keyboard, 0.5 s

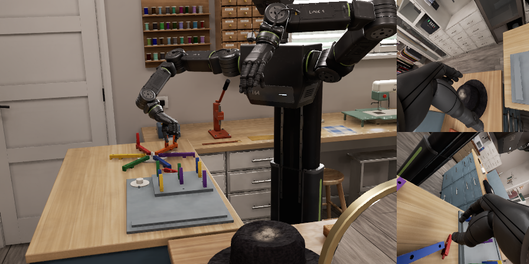R -126 442 1644, 4 96 -26, 95 -12 -28, 12, tips 12 22 105, 13 57 106, 5 37 62, -8 33 56, -18 34 49. L 143 162 1121, 0 100 0, 63 0 77, 81, tips 13 10 103, 18 -89 104, 3 -90 105, -11 -90 102, -24 -88 86. Base. Camera 557, -1 24 97, 100 4 0

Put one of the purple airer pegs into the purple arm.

R> d24 s135 q14 x1 little 1 -1 1
